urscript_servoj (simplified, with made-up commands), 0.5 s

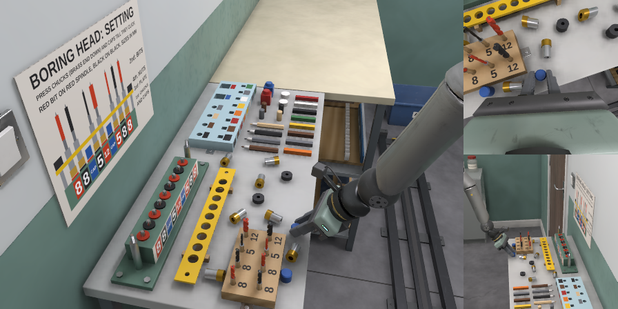R joints -27 30 -25 135 10 -20 14, 533 -5 847, 62 -17 -77, -26 -97 0, 23. Torso joints 481. Base. Camera 524 651 1515, 19 -79 -59, -97 -22 -2
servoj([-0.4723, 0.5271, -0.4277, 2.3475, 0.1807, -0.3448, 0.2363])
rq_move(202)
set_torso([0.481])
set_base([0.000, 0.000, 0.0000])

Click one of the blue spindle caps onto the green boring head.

servoj([-0.3635, 0.5612, -0.3868, 2.0465, 0.1222, -0.1006, 0.2100])
rq_move(255)
